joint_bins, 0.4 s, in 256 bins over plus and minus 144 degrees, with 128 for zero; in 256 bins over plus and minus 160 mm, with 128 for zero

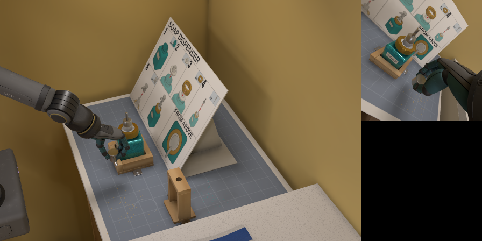R joints 44 -11 22 128 28 31 -37, 424 -90 108, -2 0 -100, 100 -8 -2, 15, tips 13 26 104, 20 53 105, 6 53 105. Torso joints 446. Base. Camera 230 -1149 1069, 27 73 -63, 94 -35 -1

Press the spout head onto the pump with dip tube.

153 120 160 116 111 143 177 0 128 128 128 128 128 128 128 128 128 128 128 128 128
